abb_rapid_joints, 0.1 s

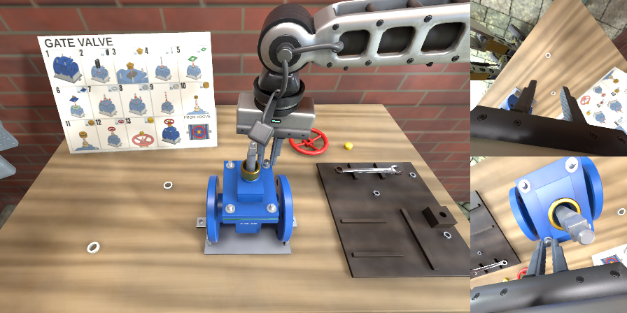R joints 101 26 -101 107 -82 81 -94, 394 -60 160, 0 0 -100, 12 99 0, 12. L joints 145 73 -122 129 -65 97 -7, 301 284 274, 0 0 -100, 87 50 0, 43. Torso joints 353. Base. Head 0 49. Camera 118 0 476, 66 0 -75, 0 -100 0
T_ROB_R: MoveAbsJ [101.3,26.2,-101.1,106.9,-82.0,81.3,-93.8], vmax, fine, tool0;
T_ROB_R: g_MoveTo 12.0;
T_ROB_L: MoveAbsJ [145.4,73.0,-122.4,129.5,-65.4,97.2,-6.6], vmax, fine, tool0;
T_ROB_L: g_MoveTo 42.7;
Set_torso [353.5];
Set_base [0.0,0.0,0.0];
Set_head [0.0,48.7];

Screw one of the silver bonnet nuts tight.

T_ROB_R: MoveAbsJ [103.3,26.5,-103.2,107.5,-80.7,79.7,-66.1], vmax, fine, tool0;
T_ROB_R: g_MoveTo 7.0;
T_ROB_L: MoveAbsJ [145.4,72.9,-122.3,129.4,-65.2,97.2,-6.6], vmax, fine, tool0;
Set_torso [352.7];
